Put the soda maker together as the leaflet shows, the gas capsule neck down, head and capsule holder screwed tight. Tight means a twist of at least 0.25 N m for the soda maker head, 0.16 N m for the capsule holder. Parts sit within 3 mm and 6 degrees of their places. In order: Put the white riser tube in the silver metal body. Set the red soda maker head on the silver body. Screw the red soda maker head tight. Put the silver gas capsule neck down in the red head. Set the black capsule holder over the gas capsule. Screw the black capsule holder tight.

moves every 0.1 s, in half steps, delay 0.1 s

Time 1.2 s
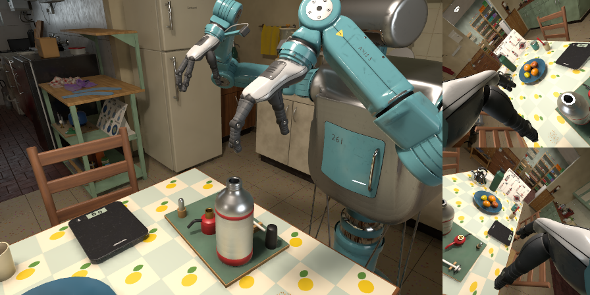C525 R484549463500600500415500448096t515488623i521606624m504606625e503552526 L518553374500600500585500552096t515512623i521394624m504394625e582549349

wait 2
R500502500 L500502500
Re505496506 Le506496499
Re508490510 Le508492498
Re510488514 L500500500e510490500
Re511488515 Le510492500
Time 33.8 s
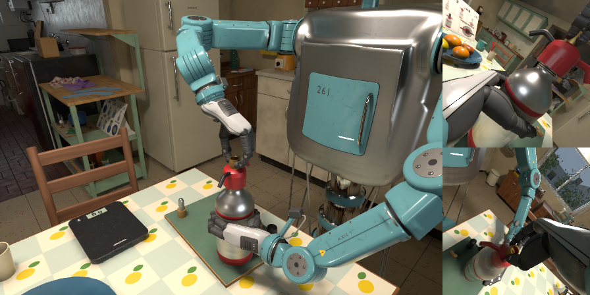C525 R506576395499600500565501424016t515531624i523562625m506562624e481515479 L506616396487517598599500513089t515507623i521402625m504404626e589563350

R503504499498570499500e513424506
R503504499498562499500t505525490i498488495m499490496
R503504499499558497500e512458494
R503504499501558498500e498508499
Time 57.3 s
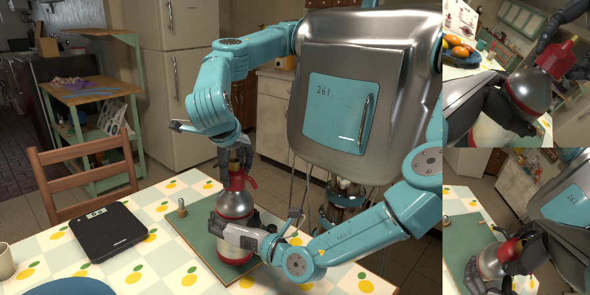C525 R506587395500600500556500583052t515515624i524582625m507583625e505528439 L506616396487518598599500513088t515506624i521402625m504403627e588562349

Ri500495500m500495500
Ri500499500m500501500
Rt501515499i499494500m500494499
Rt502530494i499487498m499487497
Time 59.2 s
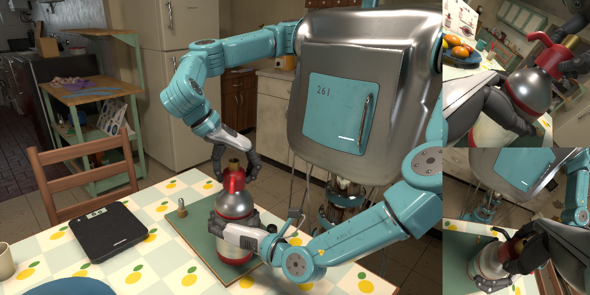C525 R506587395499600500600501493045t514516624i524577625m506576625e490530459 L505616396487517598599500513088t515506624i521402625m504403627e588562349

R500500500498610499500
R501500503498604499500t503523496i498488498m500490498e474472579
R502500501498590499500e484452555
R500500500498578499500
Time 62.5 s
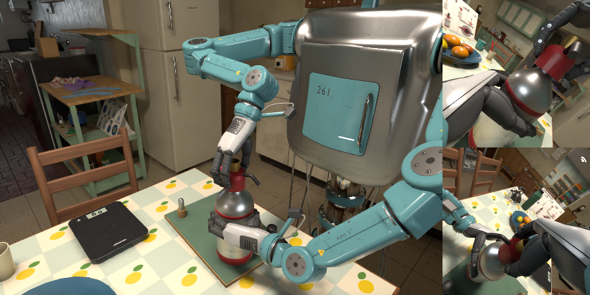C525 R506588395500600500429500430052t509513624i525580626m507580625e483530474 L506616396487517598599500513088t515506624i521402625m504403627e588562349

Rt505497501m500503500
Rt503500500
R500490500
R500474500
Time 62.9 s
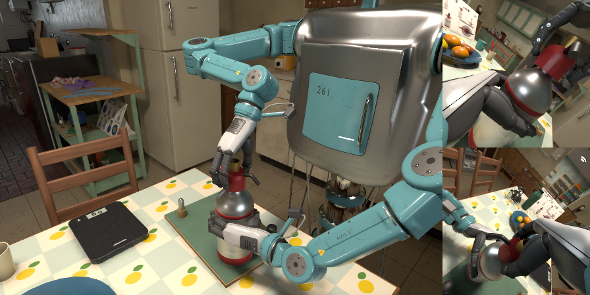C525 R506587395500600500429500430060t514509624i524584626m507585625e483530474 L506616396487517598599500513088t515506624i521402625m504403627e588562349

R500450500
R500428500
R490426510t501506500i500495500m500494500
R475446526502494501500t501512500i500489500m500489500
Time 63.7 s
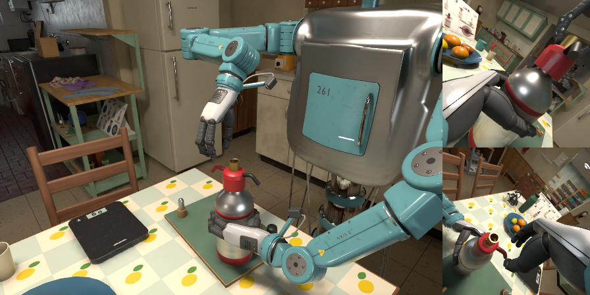C525 R495575406500600500436500423040t515520624i524575626m507575625e480522489 L506616396487517598599500513088t515506624i521402625m504403627e588562349

R429578575500478500500t500499500i500499500m500499500e512528608
R434590566500478500500t501509498i500493499m499494499e517526592
R439600560500478500500t500499501i500499500m500500501
R445606554500478500500t500507499i500496499m500496499
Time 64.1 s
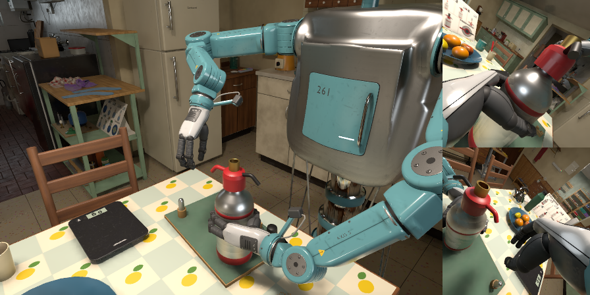C525 R480592421500600500450500413026t516527623i523569625m506569624e482528512 L506616396487517598599500513088t515506624i521402625m504403627e588562349

R451606549500478500500t499494502i500503501m500502501
R455604547499478502500m500502500
R462586541499482502500
R473560528500488500500
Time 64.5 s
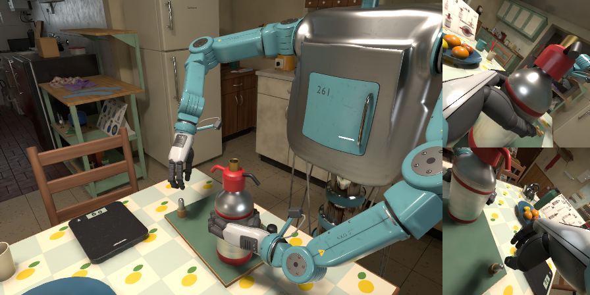C525 R469614432500600500464500407031t515524625i523570625m506570625e485534519 L506616396487517598599500513088t515506624i521402625m504403627e588562349

R485532514t500499500e497500493
R494512505500498500500
hold
hold
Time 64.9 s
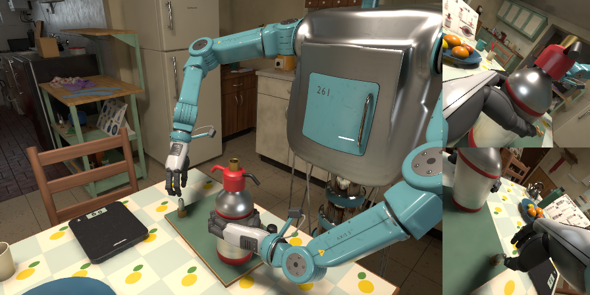C525 R467620435500600500468500405033t515523625i523570626m506571625e485535519 L506616396487517598599500513088t515506624i521402625m504403627e588562349

hold
R498514499t500501500i500499500m500499500
R498530499
R499544497
R501548498
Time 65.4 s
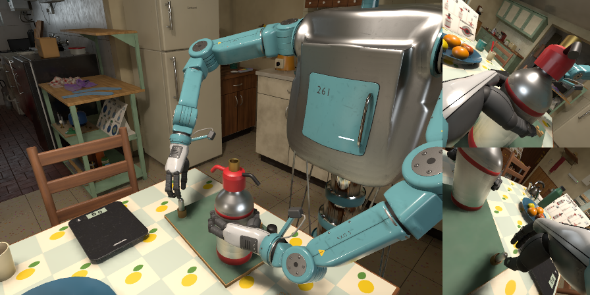C525 R466623435500600500468500405032t515523625i523570626m506570625e485536518 L506616396487517598599500513088t515506624i521402625m504403627e588562349

R500542500
R500532500
R500518500
hold
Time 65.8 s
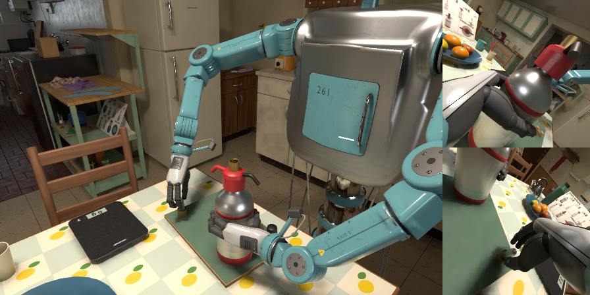C525 R466631434500600500468500405031t515524625i523569626m506570625e485541515 L506616396487517598599500513088t515506624i521402625m504403627e588562349

hold
Rt500504500i500497500m500498500
Rt500509500i500491500m500492500
Rt500506500i501494500m500494500
Rt501506498i500497499m500497499
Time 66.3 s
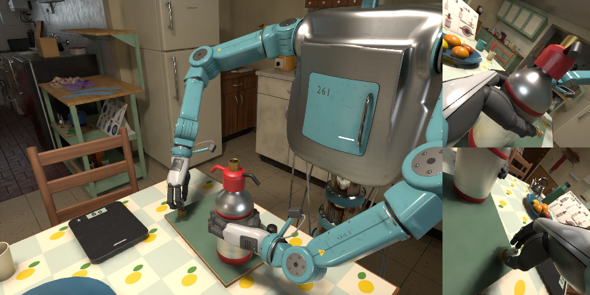C525 R466632434500600500468500405025t515527625i523566626m506568625e485542515 L506616396487517598599500513088t515506624i521402625m504403627e588562349

Rt500502500i500497500m500499500
Rt500504500i500496500m500496500
Rt500497501m500496501
Rt500497500i500497500m500496500
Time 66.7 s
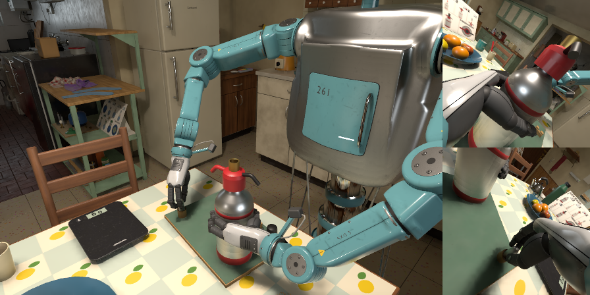C525 R466632434500600500468500405015t515532624i524561626m506563625e485542515 L506616396487517598599500513088t515506624i521402625m504403627e588562349

Rt500505498i500498499m500499499 Li500526502m499515499
Rt501512497i499496498m500497498
Rt501516496i499494498m500496498
Rm500495498
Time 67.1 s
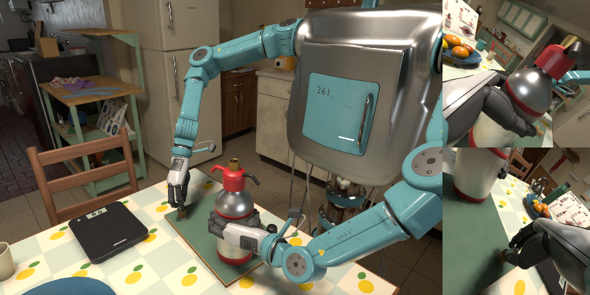C525 R466632434500600500468500405012t515533624i524558625m506561625e485542515 L506616396487517598599500513088t515506624i521402625m504403627e588562349

Ri499493498m500494497
R498500499
hold
Rt501513496
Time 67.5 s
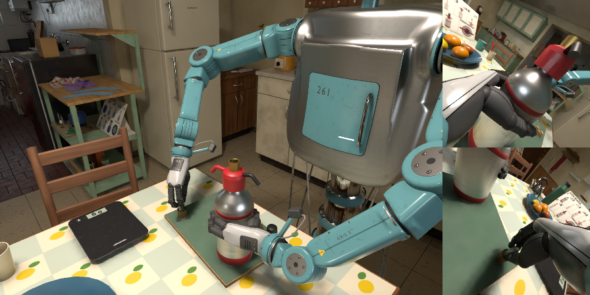C525 R466632434500600500468500405010t515534624i524558625m507560624e485542515 L506616396487517598599500513088t515506624i521402625m503403627e588562349

R498492499t501514496
R498476499
R501454498t501516494i498492497m499493497
R503434499t501516494
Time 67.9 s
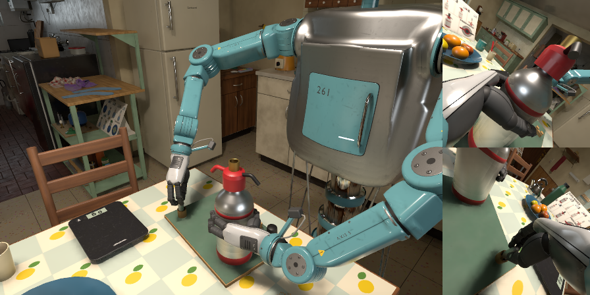C525 R466629434500600500468500405010t515534624i524558625m507560624e485541515 L506616396487517598599500513088t515506624i521402625m503403627e588562349

R507414493500498500500
R516398484500494500500e496448517
R523386477500494500500e495442514
R526380477500494500500
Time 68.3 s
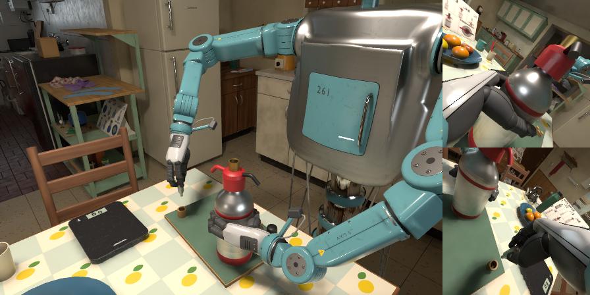C525 R469610432499600500471500404009t515535624i524558625m506560624e484532520 L506616396487517598599500513088t515506624i521402625m503403627e588562349

R526378477501494498500
R525376474499492497500
R531380470498492499500
R539386461500492500500
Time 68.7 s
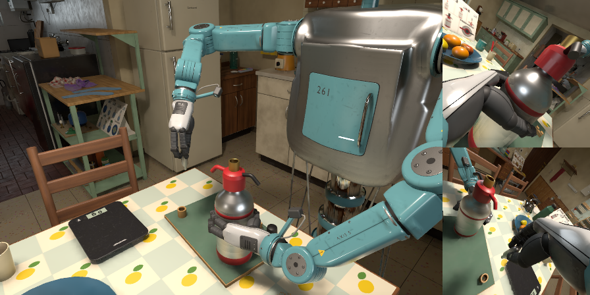C525 R474584427500600499475499403009t515535624i524558625m506560624e484522521 L506616396487517598599500513088t515506624i521402625m503403627e588562349

R551398448500492500500e489454460
R564416435501492498500e486454436
R575438423501494498500e485458419
R583460416500494500500
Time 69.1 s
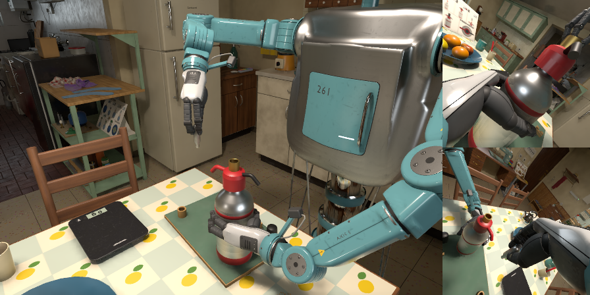C525 R486564415500600500480500402009t515535624i524558625m506560624e482513513 L506616396487517598599500513088t515506624i521402625m503403627e588562350

R585472413500492500500
R583480416
R563492437498496499500
R533512467
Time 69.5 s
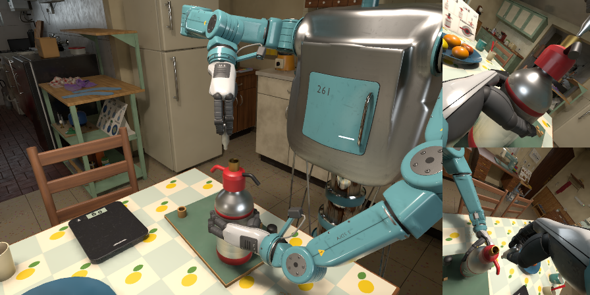C525 R503558398500600500485500401009t515535624i524558625m506560624e481507492 L506616396487517598599500513088t515506624i521402625m503403627e588562350

R510520490
hold
hold
R500500500
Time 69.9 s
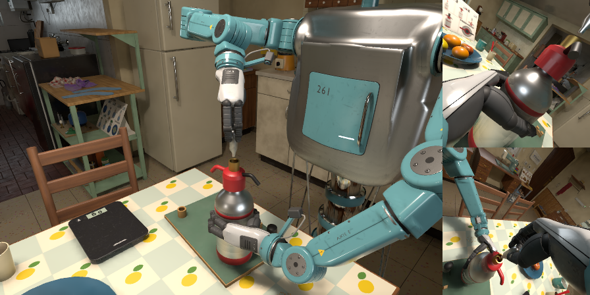C525 R506561395500600499485499401009t515535624i524558625m506560624e481509487 L506616396487517598599500513088t515506624i521402625m503403627e588562350

hold
R500502500
R500512500e500498500
R502522501
R501526498
R500528500
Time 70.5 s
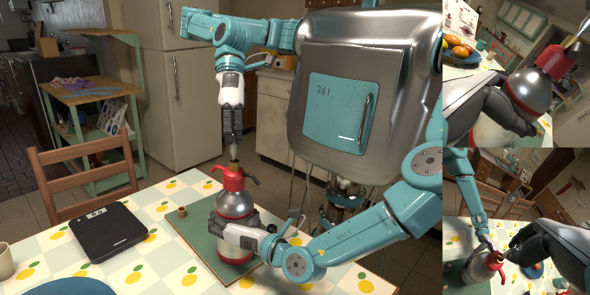C525 R506563395500600499485499401009t515535624i524558625m506560624e481509487 L506616396487517598599500513088t515506624i521402625m503403627e588562350

R500528500
R500524500t501512496i499493498m500494498
R500514500502498501500t500504499i500498499m500498499
Rt500499500i500501500m500501500
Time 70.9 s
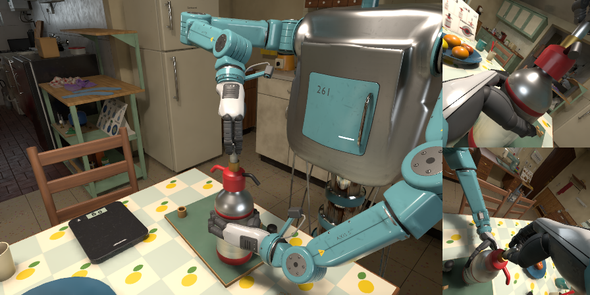C525 R506569395500600499485499401009t515535624i524558625m506560624e480512486 L506616396487517598599500513088t515506624i521402625m503403627e588562350

R500502500500500500500t500499500i500502500
Rt500498500i500502500m500502500
Rt500498500i500503500m500502500
Rt500494500i500507500m500506500
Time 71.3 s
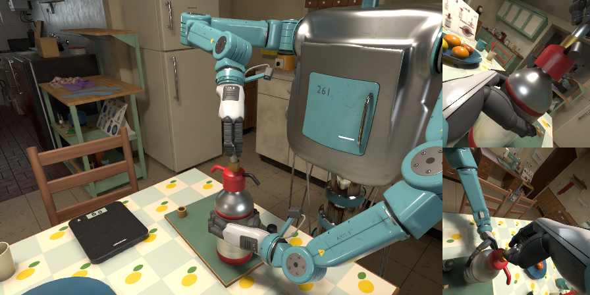C525 R506569395500600500486500401013t515533624i524559625m506562625e480512486 L506616396487517598599500513088t515506624i521402625m503403627e588562350

Rt500492500i500509500m500508500
Rm500506500
hold
hold
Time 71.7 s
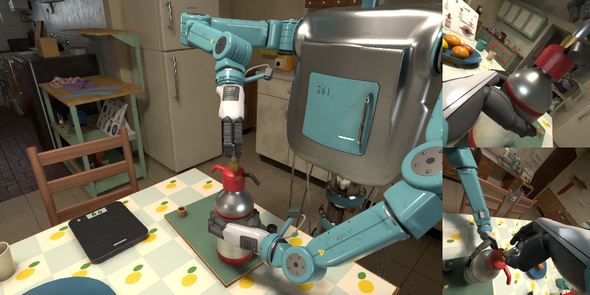C525 R506569395500600499486500401028t515525624i524568625m506569625e480512486 L506616396487517598599500513088t515506624i521402625m503403627e588562350

Ri499501500
hold
hold
R500484500t500496500i500504500m500503500
R504470501
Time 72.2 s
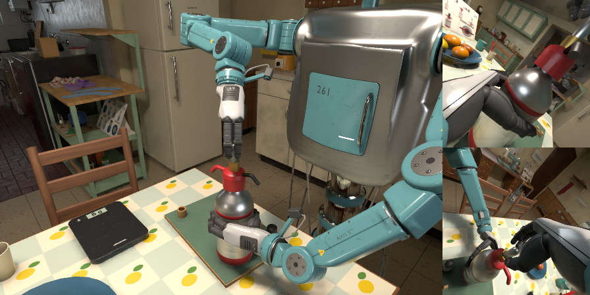C525 R506569395500600499486500401031t515524624i523570625m506570625e480512486 L506616396487517598599500513088t515506624i521402625m503403627e588562350

R525462505500496500500t500492500i500508500m500508500
R552466512500492500500
R582494518502486501500e504484483 Lt500466501m501514499
R597528521502480501500
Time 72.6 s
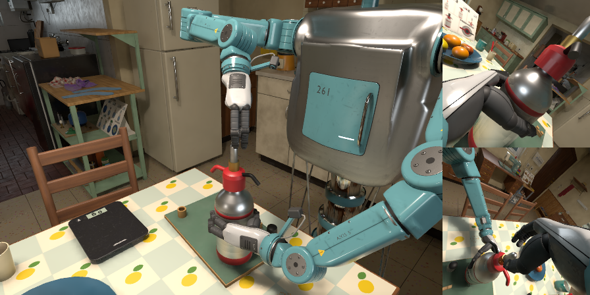C525 R511562396500600499489499401044t515517624i523577625m506577625e481509486 L506616396487517598599500513088t515506624i521402625m503403627e588562350

R580568519503478499500
R551600514501478498500
R527618507498478499500e498574489
R515624503498478499500e501572491
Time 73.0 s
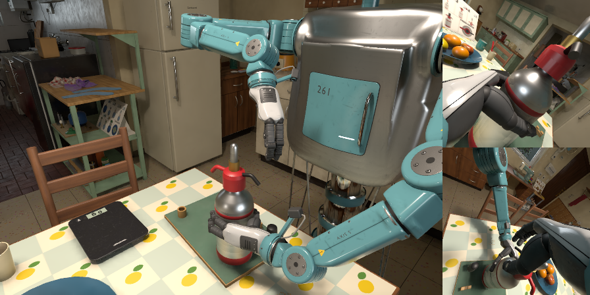C525 R527575400500600501503501400047t515516624i523578625m506578625e481515481 L506616396487517598599500513088t515506624i522402625m504403627e588562350

R508624503500480500500e506574492
R508624503500480500500
R508618503500482500500
R508608503500484500500
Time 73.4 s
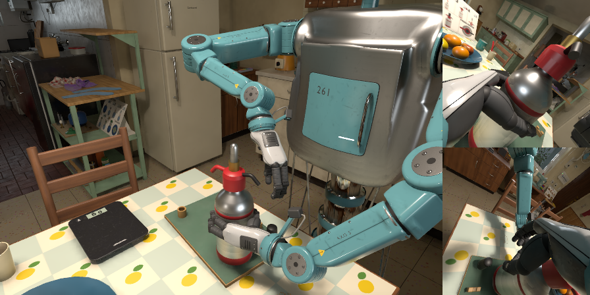C525 R530601400500600500519500402048t515516624i523578625m506578625e482531479 L506616396487517598599500513088t515506624i522402625m504403627e588562349

R503580502500488500500
R502552501500492500500
R502524501
R500506500498498499500 Lt501466501i499527502m499515499
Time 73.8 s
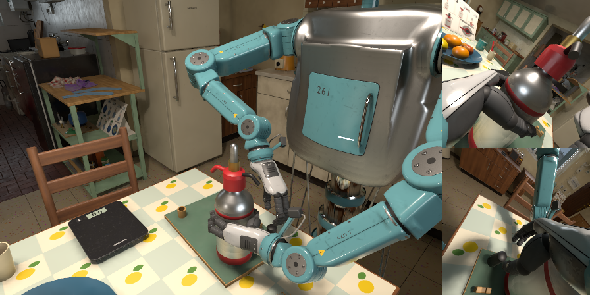C525 R531619401500600501528501404048t515516624i523578625m506578625e485541477 L506616396487517598599500513088t515506624i522402625m504403627e588562349

R500500500
hold
R500500500
R498504499t501503500
